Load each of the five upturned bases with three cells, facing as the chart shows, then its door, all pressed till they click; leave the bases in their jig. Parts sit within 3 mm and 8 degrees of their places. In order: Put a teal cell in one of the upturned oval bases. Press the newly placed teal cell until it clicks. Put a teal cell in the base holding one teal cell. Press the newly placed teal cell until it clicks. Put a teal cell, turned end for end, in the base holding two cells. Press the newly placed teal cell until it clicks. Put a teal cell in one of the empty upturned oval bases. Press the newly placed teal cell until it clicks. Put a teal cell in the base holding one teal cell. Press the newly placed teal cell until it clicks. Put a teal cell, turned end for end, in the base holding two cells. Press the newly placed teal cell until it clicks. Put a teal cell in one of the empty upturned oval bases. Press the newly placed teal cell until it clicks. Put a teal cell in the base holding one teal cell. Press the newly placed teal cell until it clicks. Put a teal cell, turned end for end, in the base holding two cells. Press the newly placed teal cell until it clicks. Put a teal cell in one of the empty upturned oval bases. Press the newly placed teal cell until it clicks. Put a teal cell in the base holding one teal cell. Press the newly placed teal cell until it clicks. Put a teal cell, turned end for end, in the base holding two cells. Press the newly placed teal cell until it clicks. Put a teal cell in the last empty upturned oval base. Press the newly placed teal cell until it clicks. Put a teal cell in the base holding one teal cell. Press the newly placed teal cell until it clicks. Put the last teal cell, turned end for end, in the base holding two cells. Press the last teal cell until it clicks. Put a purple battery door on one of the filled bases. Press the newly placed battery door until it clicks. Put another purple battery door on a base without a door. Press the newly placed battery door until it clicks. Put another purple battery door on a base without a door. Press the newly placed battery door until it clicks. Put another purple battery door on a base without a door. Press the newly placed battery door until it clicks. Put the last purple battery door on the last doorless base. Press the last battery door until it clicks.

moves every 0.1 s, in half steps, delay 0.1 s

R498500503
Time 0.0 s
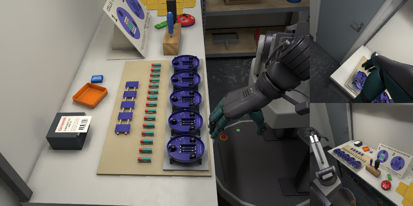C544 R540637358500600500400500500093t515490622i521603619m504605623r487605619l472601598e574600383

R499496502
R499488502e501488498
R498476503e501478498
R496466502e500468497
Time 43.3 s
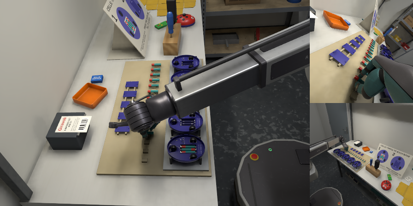C544 R476689406500600500507500600000t515533621i516561622m506536586r491531577l482532570e501635387

Rt500502501i500497500l500500501
Rt500503501i499503501
Rt500505500
Rt500505500
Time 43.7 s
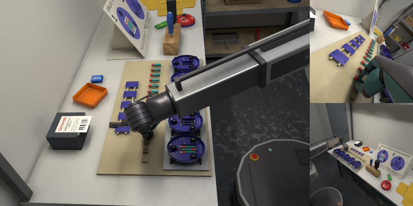C544 R476689406500600500507500600000t515535622i516561622m506536587r491531578l482532570e501635387

Rt500503500
Rt500504498i501495499m500499499r500500498l501500500
Rt500506497i501492498m500498496r500499496l501500497
Rr500499496l502499496
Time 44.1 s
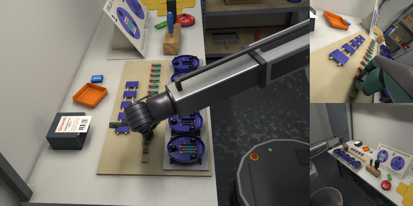C544 R476689406500600500507500600000t515538622i516561622m507536586r491531578l482532570e501635387

Rt501506498m500498496r500499496l502499496
Rm500498496r500499496l501499496
Rm500498496r500499496l501500497
Rm500499496r500499496l501500497
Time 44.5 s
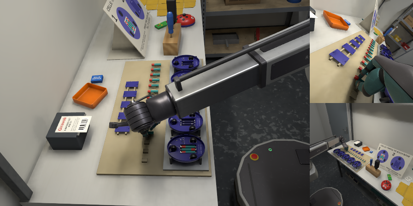C544 R476689406500600500507500600000t515538622i516559621m506534581r492530573l483531564e501635387

Rm500499496r500499496l501500497
hold
Rm500500497r500500497
R499492502
R500480503m500500497r500500497
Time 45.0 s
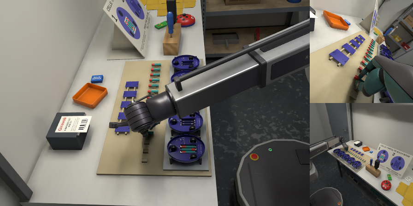C544 R476689406500600500507500600000t515538622i516559621m507533576r492529569l483531560e501635387

R512464504
R528450507
R556446513
R582450518
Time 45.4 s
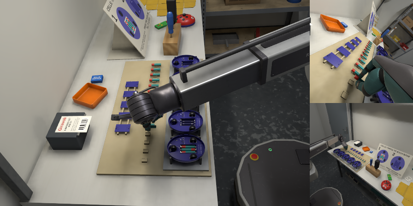C544 R483679407500600500507500600000t515538622i516559622m507533574r492529568l483531560e508626389

R597462522
R601476523498500499500
R597490522
R586502519
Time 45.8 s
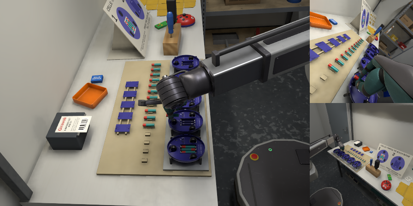C544 R504673412499600499507501600000t515538622i516559622m507533574r492529568l483531560e529621394

R562514515501500498500
R538520510
R516514505
hold
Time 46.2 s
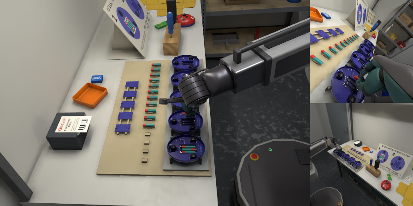C544 R514676414500600500507500600000t515538622i516559622m507533574r492529568l483531560e539623396

R498500503
hold
hold
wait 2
R493508502508502499500
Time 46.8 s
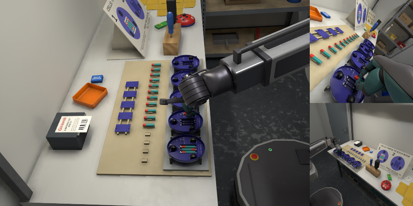C544 R514676414500600501507499600000t515538622i516559622m507533574r492529568l483531560e539623396

R488518503517504498500
R489524501518504499500
R494526501516502500500
R498520503
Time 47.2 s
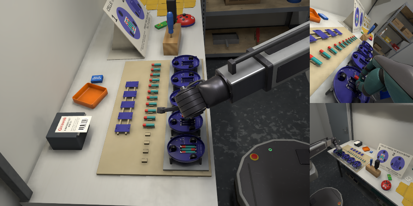C544 R512681414501599513509487599000t515538622i516559622m507533574r492529568l483531560e536630391

R498514503503500500500
R499508502
Rt501505498i501497499
R499500504496500499500t500502500i500499500r500500499
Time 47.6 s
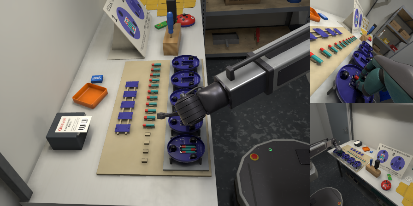C544 R512683414501599514509486599000t515538622i516560622m507533574r492529568l483531560e535632390

R499498504493500499500t500499500i500501500r500500501l500500501
R499496504489500501500r499500500l499500500
R499494504483500502500t500499500r500500499l500500499
R499494504484500500500t500499500i500501500r500500499l501500500
